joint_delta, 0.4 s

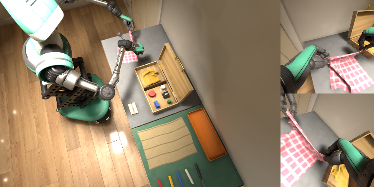R joints 64 37 -60 103 38 -77 45, 566 -88 105, 0 -1 -100, 98 19 0, 0, tips 15 39 124, 24 47 125, 6 46 124, -10 43 56, -22 42 51. L joints 68 56 -71 96 88 -36 33, 572 118 106, -10 -61 -78, -98 17 -1, 0, tips 18 -54 122, 25 -63 125, 7 -56 123, -10 -43 56, -22 -42 51. Torso joints 230. Base. Camera 311 -826 1230, 13 35 -93, 94 -34 0

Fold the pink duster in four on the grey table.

R506513512540512468510500t505535482i494484492m498485490r500500500l500500500 L510523499544468490542500t502474485i496518494m499512494r500500501l501501501 B500500500
